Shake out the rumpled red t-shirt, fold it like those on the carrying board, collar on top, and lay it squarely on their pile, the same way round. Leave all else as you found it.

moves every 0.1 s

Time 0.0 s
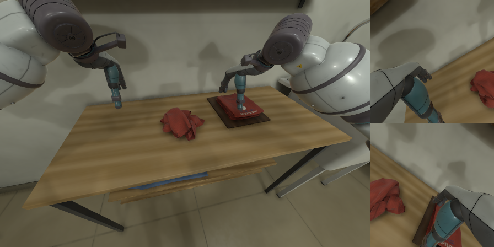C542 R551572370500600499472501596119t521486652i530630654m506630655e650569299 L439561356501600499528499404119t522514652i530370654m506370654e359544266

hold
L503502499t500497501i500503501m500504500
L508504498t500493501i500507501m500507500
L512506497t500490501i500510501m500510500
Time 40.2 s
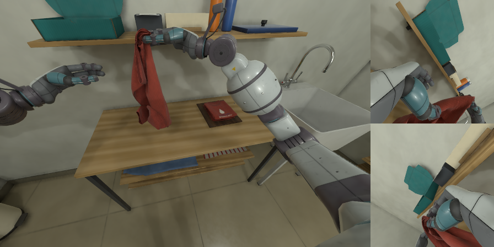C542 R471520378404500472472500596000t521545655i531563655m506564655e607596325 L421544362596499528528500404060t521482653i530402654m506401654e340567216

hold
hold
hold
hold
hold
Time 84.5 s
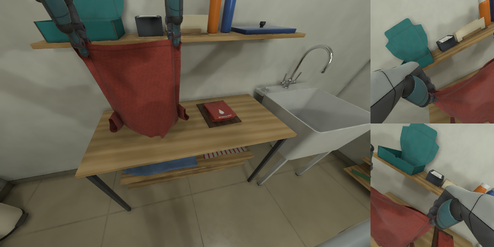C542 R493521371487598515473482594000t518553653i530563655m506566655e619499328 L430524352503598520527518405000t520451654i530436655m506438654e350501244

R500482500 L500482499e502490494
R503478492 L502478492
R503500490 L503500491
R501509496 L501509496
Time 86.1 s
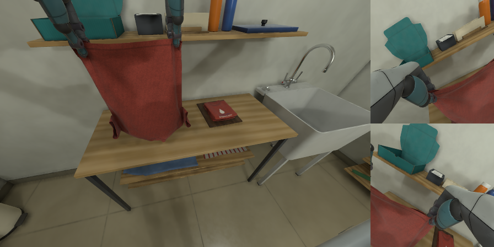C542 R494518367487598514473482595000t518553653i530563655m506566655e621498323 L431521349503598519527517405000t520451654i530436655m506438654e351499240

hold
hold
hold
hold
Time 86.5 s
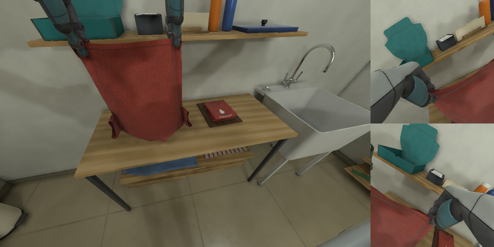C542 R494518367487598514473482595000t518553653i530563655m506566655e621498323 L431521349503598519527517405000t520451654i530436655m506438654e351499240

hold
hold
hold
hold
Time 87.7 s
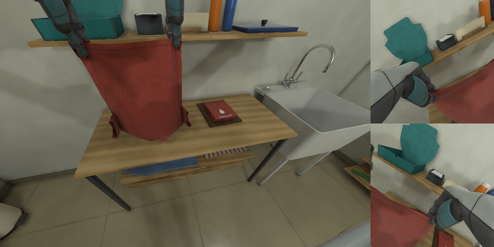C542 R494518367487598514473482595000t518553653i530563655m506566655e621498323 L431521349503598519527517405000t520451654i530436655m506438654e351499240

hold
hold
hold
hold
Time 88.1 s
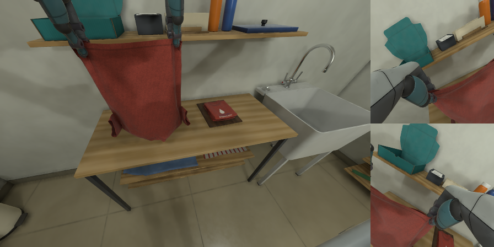C542 R494518367487598514473482595000t518553653i530563655m506566655e621498323 L431521349503598519527517405000t520451654i530436655m506438654e351499240

hold
hold
hold
hold
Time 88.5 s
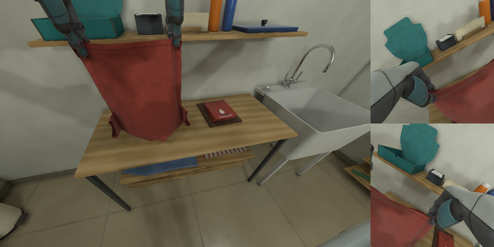C542 R494518367487598514473482595000t518553653i530563655m506566655e621498323 L431521349503598519527517405000t520451654i530436655m506438654e351499240

hold
hold
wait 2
R501500499 L500500499
R502500493499500500500 L502501494499500500500
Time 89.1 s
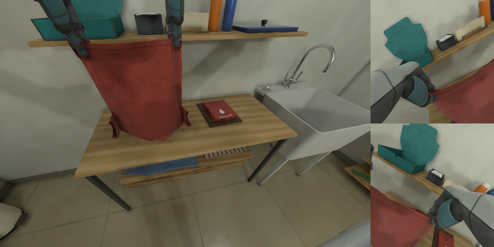C542 R494518367487598514473483595000t518553653i530563655m506566655e621498323 L431521348503598519527517405000t520451654i530436655m506438654e351499239

R504500487498500500500 L504501488498500499500
R505500483498501499500 L504500484498501499500
R505501481498501499500 L505501482498501499500
R504502480497501499500 L505502482497501499500
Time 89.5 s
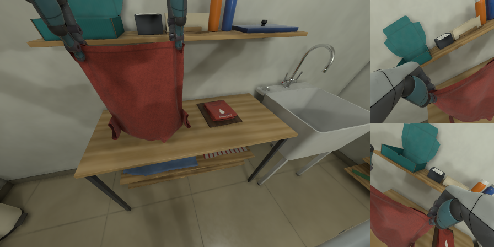C542 R496519359488599512474486595000t518553653i530563655m506566655e623497322 L433522341505599516527514405000t520451654i530436655m506438654e350500237

R505503481497501499500 L504503483497501500500e498497492
R506504482497501499500 L504505484497502500500
R506505481497501499500 L505506483496502499500
R505507481496501499500 L505507483496501499500
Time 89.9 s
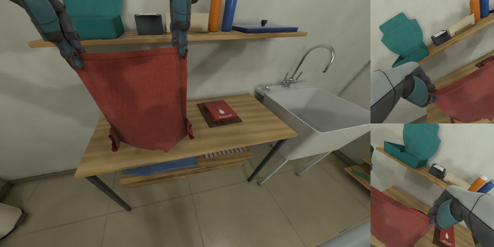C542 R498521352489599508475489596000t518553653i530563655m506566655e624497321 L434524335506599512525510404000t520451654i530436655m506438654e349500234

R504507482496501499500 L504507484496501499500
R504508483496501499500e503497496 L504508485496501499500
R504509484496501499500 L504510485496501499500
R504510484496501499500 L503511487496502499500
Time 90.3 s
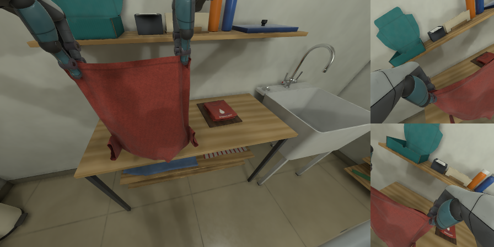C542 R500524344490599503477495597000t518553653i530563655m506566655e626496319 L437527328507600507524505403000t520451654i530436655m506438655e348501232

R504511486496501499500 L503512489496502499500e498501495
R503513489497501499500 L502515491497501499500
R503516490498501499500 L502518492
R502522491 L502525492499500500500
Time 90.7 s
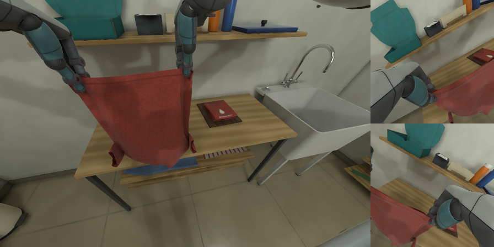C542 R502531338491600499478499598000t518553653i530563655m506566655e627498319 L438536323509600503522501402000t520451654i530436655m506438655e346503230

R502527492499500499500 L501530492
R502532493e504511502 L501533494
R501535494e504512502 L501533496e496511498
R500534497e503513503 L500532499e496510499
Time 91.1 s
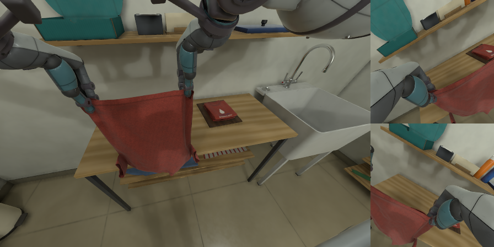C542 R502545335492600499478500598000t518553653i530563655m506566655e628502320 L438550320508600502522500402000t520451654i530436655m506438655e344509229

R500531501e502513504 L499529503e497511501
R499529507e501514505 L498528509e498512506
R497528512e500514505 L497526514e499510509
R496527519e499515506 L496527520e500510511
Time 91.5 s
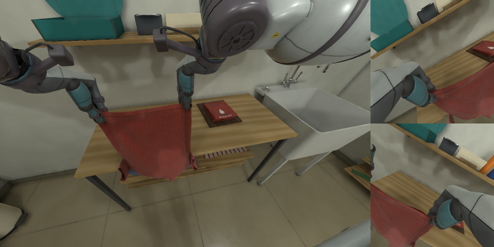C542 R502557337492600498478500598000t518553653i530564655m506566655e628508323 L438560324508600502522500402000t520451654i530436655m506438655e344514231

R495526524500500501500e498515506 L495526524e501510512
R494526527 L494525526e502510513
R494525529 L494524527e502511514
R493524529 L494525527e503511515
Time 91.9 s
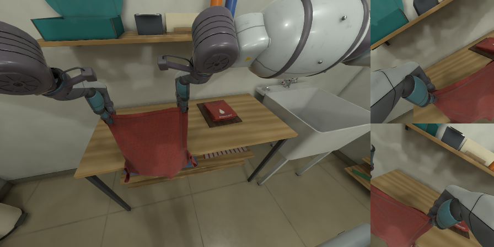C542 R499570350492600498478500598000t518553653i530563655m506566655e626515326 L435573336508600501522500402000t520451654i530436655m506438655e344518237

R493524529 L494524527e503509514
R494525527 L495525525e503510514
R494524525 L495524523e503511513
R495525524 L495524522e503509512
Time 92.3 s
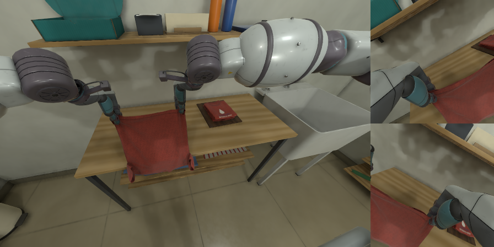C542 R496581362492600498478500598000t518553653i530563655m506566655e623520329 L432584347508600501522499402000t520451654i530436655m506438655e346523244

R495525524 L495524523
R495525524 L495524523500501500500
R495525524 L495524523
R494524524 L495523523
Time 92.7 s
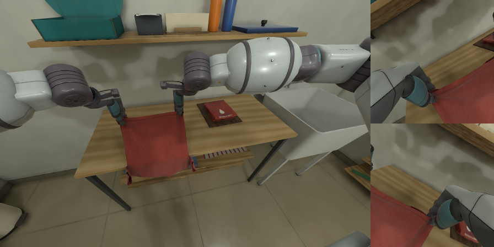C542 R494591371492600498478500598000t518553653i530563655m506566655e620526332 L430593356509600501521499402000t520451654i530436655m506438655e348527250

R494524524 L495523523
R495523524 L495523523e506509514
R495523524 L495522523e507508515
R495522524e490508506 L495521523e507508515
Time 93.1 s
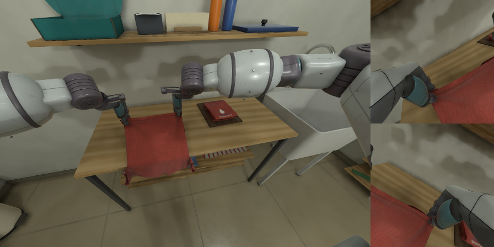C542 R492602383492600498478500598000t518553653i530563655m506566655e616531335 L428604367509600501521499402000t520451654i530436655m506438655e350530256

R495521524e489506506 L496520523e507509514
R494519524 L495518523e507508513
R495522522500500500500 L495521522e507510513
R495520523 L495519522e508509514
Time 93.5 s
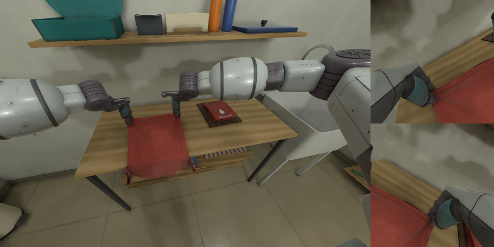C542 R490611392492600498478500598000t518553653i530563655m506566655e611535338 L426612376509600501521499402000t520451654i530436655m506438655e354535263

R495518523 L496517522e507508512
R496518522 L495516522e508510513
R495515522 L495514522e508508512
R495517521 L495515520e509507513
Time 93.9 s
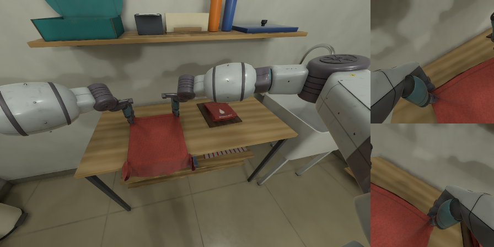C542 R487619403492600498478500598000t518553653i530563655m506566655e606539341 L423620387509600501521499402000t520451654i530436655m506438655e357539269

R495515522 L496514521e510507514
R496515521 L496514521e509508512
R496513521 L496512520e509507512
R496513520 L496511519e508507510
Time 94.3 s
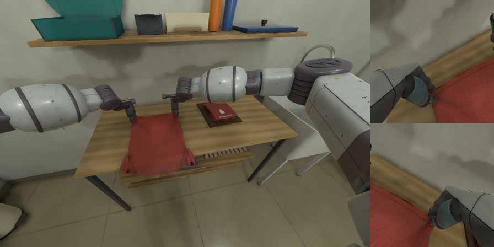C542 R485625412492600498478500598000t518553653i530563655m506566655e600542343 L421626396509600501521499402000t520451654i530436655m506438655e362541274

R495512519 L496511518e509507511
R496510518 L496509518e510506512
R496511517 L496510517e509506510
R497511516 L497509516e509506510
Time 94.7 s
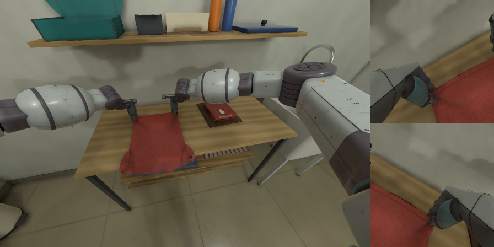C542 R483630420492600498478500598000t518553653i530563655m506566655e595545345 L420631403509600501521499402000t520451654i530436655m506438655e366544280

R497509516 L497508515e509505510
R497508515 L497507514
R497507513 L497506513
R498504508 L498504508
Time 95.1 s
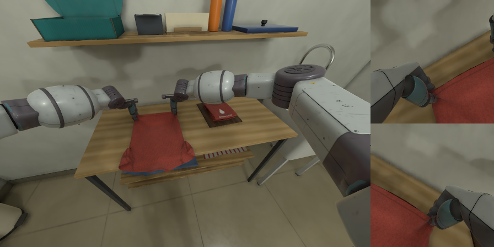C542 R482634426492600498478500598000t518553653i530563655m506566655e590547346 L418634409509600501522499402000t520451654i530436655m506438655e370546283

hold
hold
hold
hold
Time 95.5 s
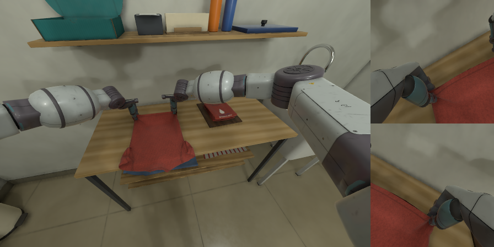C542 R482634426492600498478500598000t518553653i530563655m506566655e590547346 L418634410509600501522500402000t520451654i530436655m506438655e370547284

hold
R500502502 L499501502
R499502503 L499502503
R499502502
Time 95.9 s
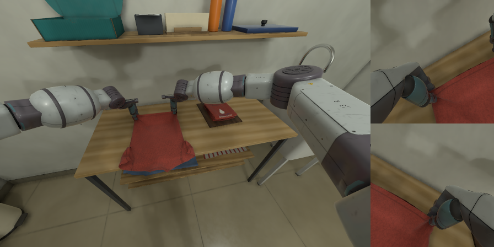C542 R482634427492600498478500598000t518553653i530563655m506566655e589548346 L418634410509600501522500402000t520451654i530436655m506438655e370547284

L500501501
hold
hold
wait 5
R499501503498500500500 L499501502499500500500
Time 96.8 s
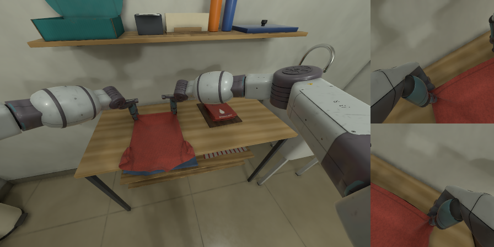C542 R482634427492600498478500598000t518553653i530563655m506566655e589548346 L418634410509600501522500402000t520451654i530436655m506438655e371547284

R497503505497500499500 L498503504497500500500
R496505508496500498500 L497505506496500500500
R496506509495500498500 L496505507495500500500
R495505510495500498500 L496506508495500500500
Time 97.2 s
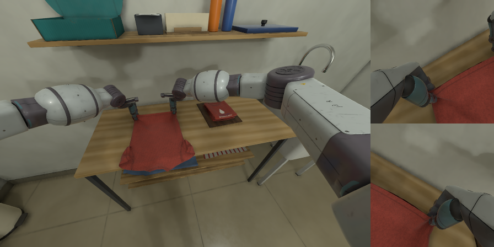C542 R480636430494599492478506597000t518553653i530563655m506566655e584548348 L417636412509600496522494403000t520451654i530436655m506438655e374548287

R495505510495500498500 L496506508495500500500
R495506510495500498500 L496506508494500500500
R495507511495500498500 L495506508494500500500
R494507511495500498500 L495506508494500500500e515502512
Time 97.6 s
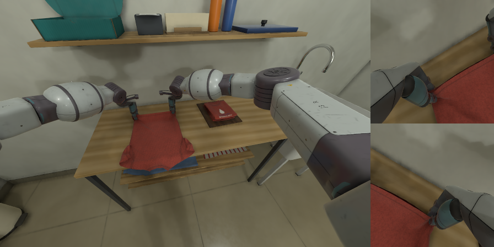C542 R478639434497599484479515597000t518553653i530563655m506566655e575550349 L415639415510599487521485403000t520451654i530436655m506438655e379550292

R494507510495500498500 L496506508494500500500e516502512
R495506509495500498500 L497505508495500500500e516504512
R496505508495500498500 L497506507495500500500e516506511
R496504508496500498500 L497504506496500500500
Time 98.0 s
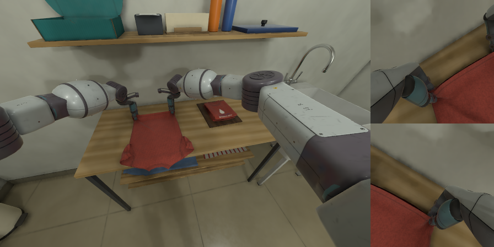C542 R476642438499597476479523595000t518553653i530564655m506566655e565553350 L413642418510597479521477405000t520451654i530436655m506438655e386552297

R497504506497500499500 L497503505497500500500
R498502503
hold
hold
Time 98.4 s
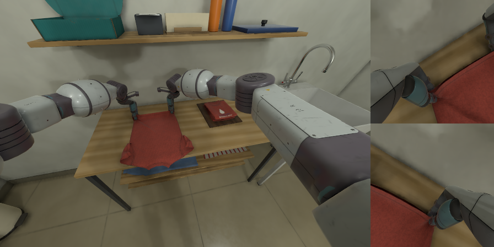C542 R475643439500596473479526594000t518553653i530564655m506566655e561555350 L413643419511597476521474406000t520451654i530436655m506438655e389553299

R500500500
hold
hold
hold
